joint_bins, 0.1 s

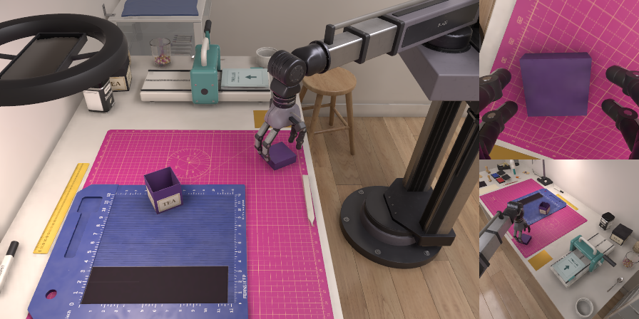R joints -35 102 102 0 -90 4, 613 391 52, 0 0 -100, 86 51 0, 88, tips 18 -52 146, 18 52 147, -18 52 147, -18 -52 147. Torso joints 728. Camera 718 1256 754, 1 -76 -65, -100 -1 0

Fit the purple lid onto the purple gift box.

129 128 128 128 128 127 178 128 128 128 128 128 128 128 128 128 128 128 128 128
